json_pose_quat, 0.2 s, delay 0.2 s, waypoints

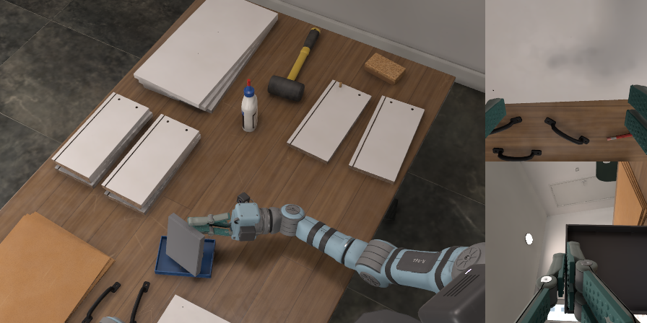R 637 -151 157, 78 60 18, 4 23 -97, 1. L 552 212 158, 0 0 -100, 0 100 0, 120. Camera 151 397 1413, 31 -49 -81, -86 -50 -3
{"right": {"position": [0.637, -0.151, 0.157], "rotation": [0.713, -0.552, 0.328, -0.281], "gripper": 0.001}, "left": {"position": [0.552, 0.212, 0.158], "rotation": [0.000, -0.001, -1.000, 0.000], "gripper": 0.120}}

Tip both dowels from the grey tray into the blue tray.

{"right": {"position": [0.637, -0.156, 0.156], "rotation": [0.722, -0.537, 0.335, -0.278], "gripper": 0.000}, "left": {"position": [0.552, 0.212, 0.159]}}
